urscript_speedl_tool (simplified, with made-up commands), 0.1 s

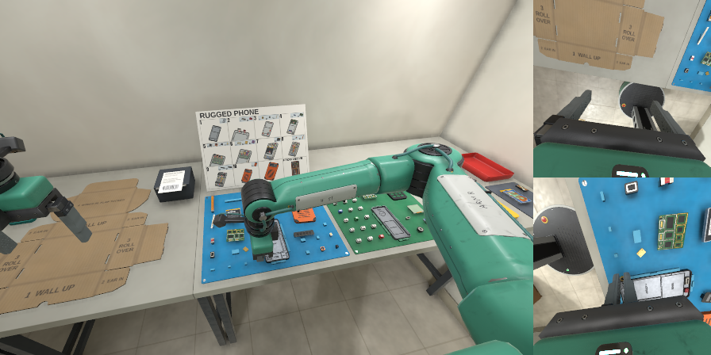R -18 523 316, -1 100 0, -18 0 98, 7. L -389 319 221, 0 100 0, 98 0 19, 110. Base. Camera 554, 0 62 78, 100 0 0

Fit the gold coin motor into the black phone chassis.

right: speedl(in_tool([-0.086, 0.005, 0.017, 0.00, 0.01, -0.07]), a=5)
right: rq_move(244)
left: speedl(in_tool([0.000, 0.000, 0.000, 0.00, 0.00, 0.00]), a=5)
left: rq_move(0)
set_base([0.000, 0.000, 0.00])
